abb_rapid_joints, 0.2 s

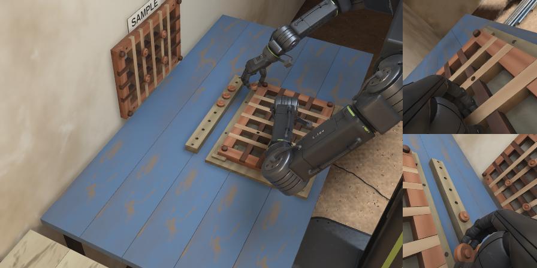R joints 62 50 -93 104 42 -39 38, 503 -140 95, 0 0 -100, 83 56 0, 24, tips 13 20 105, 20 56 105, 5 57 105, -9 36 47, -18 35 43. L joints 37 29 -81 107 46 -49 -14, 333 -42 36, 4 0 -100, -6 100 -1, 13, tips 12 -24 104, 19 -49 105, 6 -50 106, -9 -37 47, -18 -35 42. Torso joints 841. Base. Camera 119 1073 1102, 31 -64 -71, -89 -45 1
T_ROB_R: MoveAbsJ [62.0,49.6,-92.9,104.0,42.3,-39.3,38.4], vmax, fine, tool0;
T_ROB_R: g_MoveTo 23.9;
T_ROB_R: Set_thumb [12.6,19.9,104.6];
T_ROB_R: Set_index [20.3,55.9,105.4];
T_ROB_R: Set_middle [5.0,57.0,105.1];
T_ROB_R: Set_ring [-8.9,35.8,47.2];
T_ROB_R: Set_little [-18.2,34.9,42.9];
T_ROB_L: MoveAbsJ [36.6,28.7,-81.0,106.7,46.4,-48.6,-13.5], vmax, fine, tool0;
T_ROB_L: g_MoveTo 13.3;
T_ROB_L: Set_thumb [12.3,-23.9,104.4];
T_ROB_L: Set_index [19.3,-49.1,104.9];
T_ROB_L: Set_middle [5.8,-50.3,105.7];
T_ROB_L: Set_ring [-8.6,-36.6,47.1];
T_ROB_L: Set_little [-18.3,-34.9,42.4];
Set_torso [841.2];
Set_base [0.0,0.0,0.0];

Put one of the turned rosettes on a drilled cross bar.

T_ROB_R: g_MoveTo 8.8;
T_ROB_R: Set_thumb [14.4,29.0,102.6];
T_ROB_R: Set_index [19.5,50.8,104.2];
T_ROB_R: Set_middle [4.9,52.8,103.9];
T_ROB_R: Set_ring [-9.1,36.0,47.0];
T_ROB_R: Set_little [-17.9,34.9,42.9];
T_ROB_L: MoveAbsJ [36.5,28.7,-81.0,106.8,46.3,-48.7,-13.5], vmax, fine, tool0;
T_ROB_L: g_MoveTo 12.8;
T_ROB_L: Set_thumb [12.3,-22.8,104.4];
T_ROB_L: Set_index [19.3,-50.1,104.9];
T_ROB_L: Set_middle [5.8,-51.3,105.7];
T_ROB_L: Set_ring [-8.7,-36.8,47.0];
T_ROB_L: Set_little [-18.0,-35.0,42.3];
Set_base [-0.1,-0.2,0.0];
